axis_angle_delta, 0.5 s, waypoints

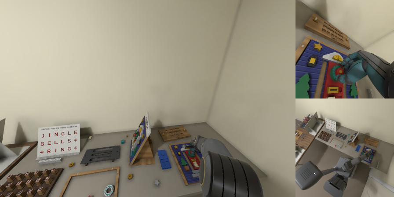R 448 -231 58, 3 -1 -100, 86 -51 3, 30, tips 13 18 104, 20 61 105, 5 61 105. Base. Camera 31 143 643, 91 -15 -39, -17 -99 0

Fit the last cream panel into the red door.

position: -1.7 5.8 7.6; rotation: 0.43 0.30 0.85 1.3; gripper: 2.9; thumb: 0.0 0.0 0.0; index: 0.0 -0.1 0.0; middle: 0.0 0.0 0.0
base: 0.0 0.0 0.0
